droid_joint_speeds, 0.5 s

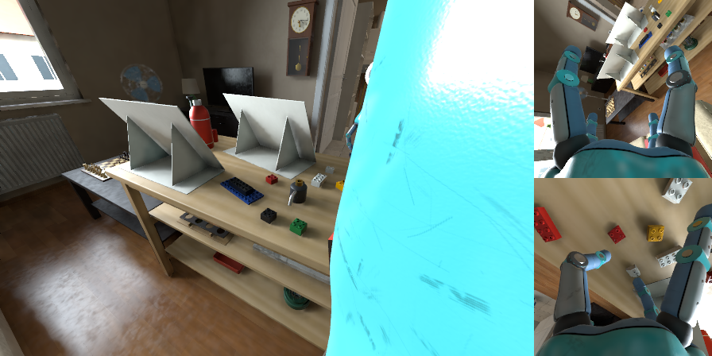R joints -48 70 37 89 81 -80 -36, 131 -723 128, 0 0 -100, 99 15 0, 48, tips 0 -31 123, 96 0 109, 0 31 123, -96 0 109. L joints 26 48 17 101 -60 92 -150, 420 310 407, 13 -96 -26, -96 -7 -26, 126, tips 0 73 123, 73 0 123, 0 -73 123, -73 0 123. Torso joints 482. Base. Head -60 30. Camera 121 -78 340, 44 -75 -50, -86 -51 0

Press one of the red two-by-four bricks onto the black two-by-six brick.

[-0.09, -0.06, 0.13, -0.66, 0.11, 0.05, -1.85, 0.62, 0.000, 0.000, 0.000, 0.000, 0.000, 0.000, 0.000, 0.000, 0.000, 0.000, 0.000, 0.000, 0.00, 0.00, 0.00, 0.00, 0.00, 0.00, 0.00, 0.00, 0.000, 0.000, 0.000, 0.000, 0.000, 0.000, 0.000, 0.000, 0.000, 0.000, 0.000, 0.000, 0.000, 0.000, 0.000, 0.000, 0.00, 0.00]
